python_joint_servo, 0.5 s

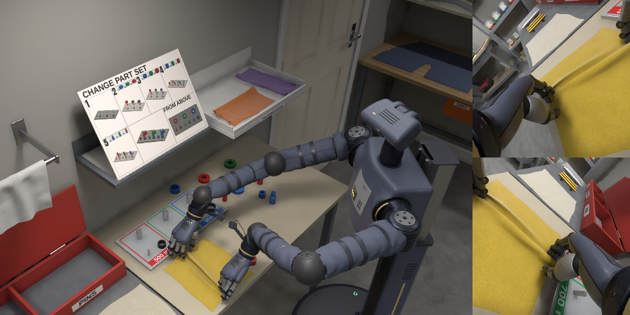R joints 69 6 -67 40 74 -52 -22, 716 -15 16, 0 0 -100, 68 73 0, 22, tips 17 31 124, 21 72 127, 4 65 125, -12 103 122, -28 101 104. L joints 90 25 -115 97 52 -82 122, 570 144 17, 1 0 -100, -77 -64 0, 28, tips 17 -31 125, 22 -82 129, 4 -65 126, -13 -103 121, -28 -102 104. Torso joints 649. Base. Camera 700 1225 1431, -9 -78 -62, -100 8 4
right.servo_j([1.203, 0.110, -1.161, 0.701, 1.286, -0.902, -0.379])
right.gripper.move(0.022)
right.move_thumb(0.017, 0.031, 0.124)
right.move_index(0.021, 0.072, 0.127)
right.move_middle(0.004, 0.065, 0.125)
right.move_ring(-0.012, 0.103, 0.122)
right.move_little(-0.028, 0.101, 0.104)
left.servo_j([1.579, 0.444, -2.014, 1.700, 0.914, -1.436, 2.134])
left.gripper.move(0.028)
left.move_thumb(0.017, -0.031, 0.125)
left.move_index(0.022, -0.082, 0.129)
left.move_middle(0.004, -0.065, 0.126)
left.move_ring(-0.013, -0.103, 0.121)
left.move_little(-0.028, -0.102, 0.104)
torso.move(0.649)
base.move(0.000, 0.000, 0.000)

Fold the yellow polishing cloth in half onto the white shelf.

right.servo_j([1.203, 0.108, -1.163, 0.694, 1.285, -0.907, -0.382])
right.gripper.move(0.019)
right.move_index(0.021, 0.066, 0.126)
right.move_ring(-0.012, 0.103, 0.121)
right.move_little(-0.028, 0.102, 0.104)
left.servo_j([1.581, 0.448, -2.009, 1.704, 0.929, -1.437, 2.124])
left.gripper.move(0.024)
left.move_index(0.021, -0.075, 0.129)
left.move_middle(0.004, -0.064, 0.125)
